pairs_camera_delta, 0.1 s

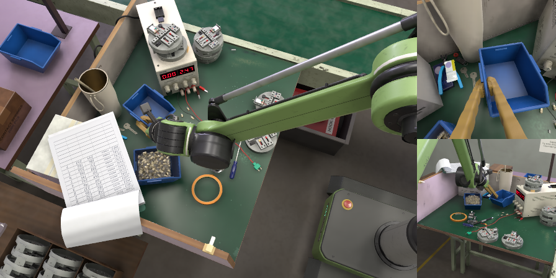R -203 -52 1093, -45 -19 87, 65 -74 18, 1. Camera 1040, -3 -39 -92

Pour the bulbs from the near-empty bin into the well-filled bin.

position x=+0 y=+0 z=+0 rotation rx=-0.1 ry=+0.0 rz=+0.0 grip=-1
